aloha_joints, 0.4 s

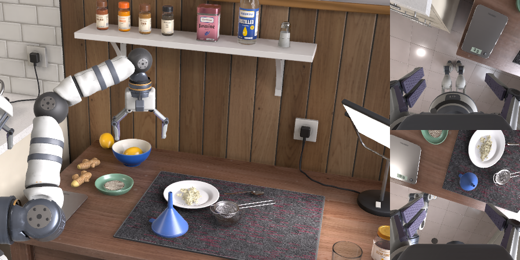R joints 165 -5 -91 70 44 -109 -74, 328 -457 316, 0 0 -100, 0 -100 0, 120. L joints 159 7 93 77 -49 -106 77, 344 -14 275, 0 0 -100, 0 -100 0, 120. Torso joints 352. Camera -1194 -498 998, 92 -7 -40, -6 -100 3
[2.769, 0.126, 1.627, 1.348, -0.864, -1.844, 1.346, 1.00, 2.888, -0.082, -1.592, 1.221, 0.761, -1.906, -1.295, 1.00, 0.352]

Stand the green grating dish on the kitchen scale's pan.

[2.768, 0.125, 1.626, 1.346, -0.864, -1.844, 1.345, 1.00, 2.870, -0.075, -1.582, 1.222, 0.784, -1.906, -1.251, 0.67, 0.352]
